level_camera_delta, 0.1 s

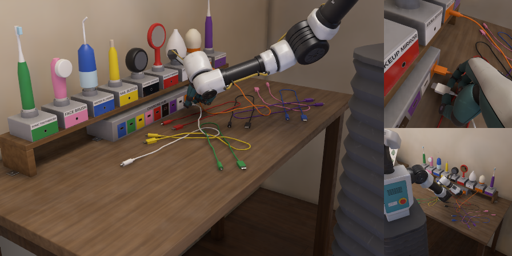R -7 508 1444, -35 90 25, 57 -1 82, 5, tips 18 32 107, 18 60 109, 7 45 62, -10 43 55, -22 42 50. Base. Camera 533, 0 38 93, 100 1 0

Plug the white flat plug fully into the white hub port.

R491498504500502498495t500509495i502489493m500500500r500500500l501499501
